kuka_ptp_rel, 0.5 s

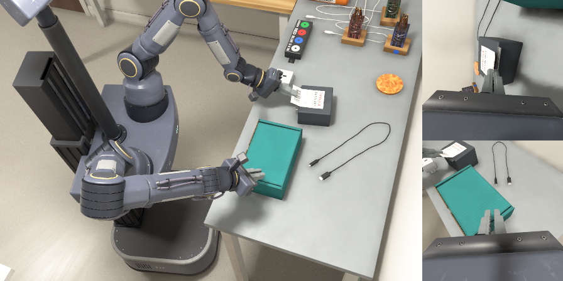R joints 43 30 42 123 -19 1 141, 489 -150 958, 56 49 -67, 66 -75 0, 6. L joints -18 45 -27 119 -6 -42 90, 579 192 915, 86 -6 -50, -50 4 -86, 0. Torso joints 525. Base. Camera 600 -796 2178, -19 52 -83, 98 13 -14

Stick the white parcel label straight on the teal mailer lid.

R: PTP_REL {A1 0.06, A2 -0.02, A3 0.06, A4 0.01, A5 0.00, A6 0.03, A7 0.00}
R: GRIP(8.2)
L: PTP_REL {A1 -8.14, A2 -11.22, A3 -2.52, A4 0.69, A5 4.73, A6 11.99, A7 -4.86}
L: GRIP(0.5)
